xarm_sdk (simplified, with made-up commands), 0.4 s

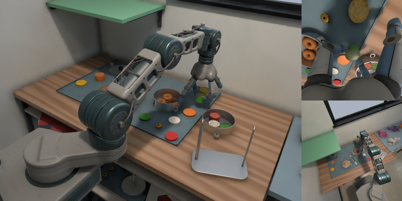R 702 -182 74, 0 0 -100, -40 -92 0, 40, tips 0 -29 158, 117 0 144, 0 30 158, -117 0 144. Base. Camera -223 -524 667, 70 46 -55, 56 -83 2
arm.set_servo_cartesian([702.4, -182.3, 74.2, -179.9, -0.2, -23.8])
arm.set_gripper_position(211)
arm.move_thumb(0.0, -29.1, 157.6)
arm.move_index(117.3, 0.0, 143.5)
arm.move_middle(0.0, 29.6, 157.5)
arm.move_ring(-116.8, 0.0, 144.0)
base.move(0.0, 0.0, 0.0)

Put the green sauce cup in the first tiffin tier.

arm.set_servo_cartesian([667.9, -261.7, 92.5, -179.9, -0.3, -48.8])
arm.set_gripper_position(131)
arm.move_thumb(0.0, -27.5, 156.8)
arm.move_index(116.2, 0.0, 144.8)
arm.move_middle(0.0, 25.5, 156.0)
arm.move_ring(-116.5, 0.0, 144.7)
